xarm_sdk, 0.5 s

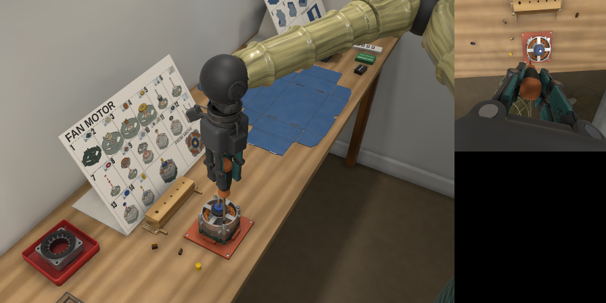R 606 -248 257, 0 0 -100, -36 -93 0, 27. Camera 277 323 921, 36 -64 -68, -87 -50 0
arm.set_servo_cartesian([606.1, -248.0, 256.7, 179.9, -0.3, -21.1])
arm.set_gripper_position(206)

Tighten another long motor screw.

arm.set_servo_cartesian([606.3, -248.4, 257.0, 179.9, -0.3, 18.5])
arm.set_gripper_position(2)
